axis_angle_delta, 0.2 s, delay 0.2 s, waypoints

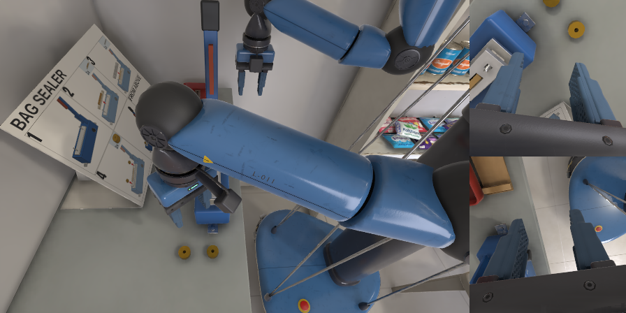R 319 -317 146, 0 0 -100, -100 1 0, 46. L 471 53 127, 0 -1 -100, 80 60 -1, 50. Base. Camera 423 259 518, -8 -65 -76, -100 7 5

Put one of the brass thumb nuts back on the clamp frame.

right position: -0.1 0.0 0.0; rotation: -0.29 0.27 -0.92 0.5
left position: 1.2 4.6 -5.6; rotation: 0.06 -0.01 1.00 13.1
base: 0.0 0.0 0.0
